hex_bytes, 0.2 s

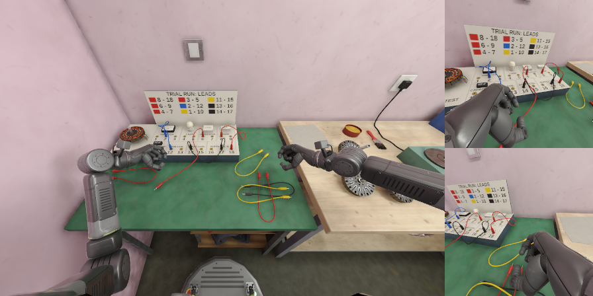R 230 470 386, -67 74 3, 4 0 100, 12, tips 17 28 107, 18 66 108, 7 44 74, -10 40 66, -21 39 60. L -231 470 386, 66 75 3, 4 0 -100, 11, tips 17 -28 106, 18 -66 108, 6 -44 74, -10 -40 66, -22 -39 60. Base. Head 0 45. Camera 1459, 0 71 70, 100 0 0

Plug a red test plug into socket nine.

7FC7FD7FC800800800E0A800800800800800800800800800800800800800800800807803802800800800E1D800800800800800800800800800800800800800800800801808878800800
